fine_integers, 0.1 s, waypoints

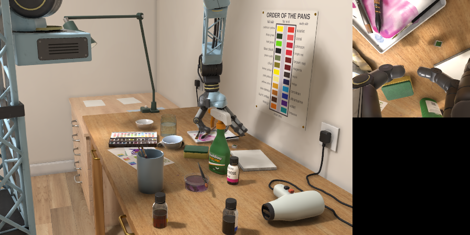R 732 -3 69, 5 -7 -100, 55 -83 8, 24, tips 0 -25 158, 30 122 159, 0 23 160, -30 124 157. Base. Camera -241 -1180 566, 53 80 -27, 83 -55 1
73180,-311,6927,29347,8768,362,2397,0,-2472,15820,3034,12224,15923,0,2255,16024,-3034,12449,15723,0,0,0

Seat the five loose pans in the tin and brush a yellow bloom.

76034,-2261,6625,29023,9637,475,2379,0,-2491,15822,3034,12545,15608,0,2266,16016,-3034,12451,15741,55,-1,-3
